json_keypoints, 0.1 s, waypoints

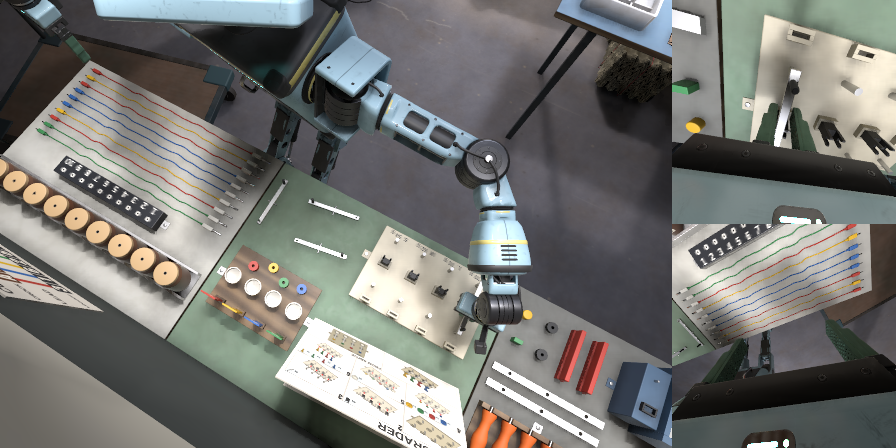R 362 -338 381, 0 0 -100, 0 -100 0, 110. L 209 791 64, -1 -1 -100, 17 -99 0, 19. Base. Camera 491 577 1107, -24 -20 -95, -63 78 0
{"right": {"points": [361.5, -338.2, 500.7, 361.6, -272.9, 380.8, 361.7, -402.9, 380.6]}, "left": {"points": [210.4, 791.2, 184.2, 212.5, 771.3, 64.3, 206.0, 809.9, 64.1]}, "base": [0.0, 0.0, 0.000]}

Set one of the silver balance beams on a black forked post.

{"right": {"points": [361.5, -337.5, 500.8, 361.5, -272.4, 380.9, 361.5, -402.4, 380.8]}, "left": {"points": [209.9, 790.1, 183.2, 213.6, 767.0, 63.1, 205.6, 814.4, 63.4]}, "base": [0.6, 0.2, 0.000]}
